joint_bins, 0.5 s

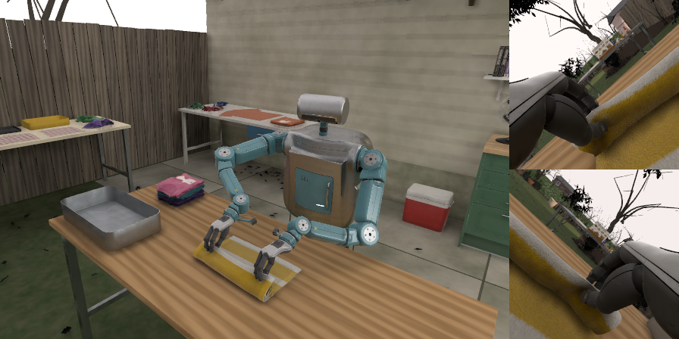R joints 91 29 -109 92 4 -58 104, 670 -117 854, 50 2 -87, 87 4 50, 7, tips 16 37 123, 21 59 125, 3 59 126. L joints 43 15 -37 92 -11 -55 44, 673 124 855, 50 -1 -87, -87 2 -50, 10, tips 16 -37 122, 21 -61 124, 4 -62 124. Torso joints 245. Base. Camera 1403 690 1576, -72 -60 -34, -64 76 2

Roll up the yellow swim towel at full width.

122 130 123 137 102 115 145 1 128 128 128 128 128 128 128 128 128 114 130 129 138 108 139 139 1 128 128 128 128 128 128 128 128 128 128 128 128 128
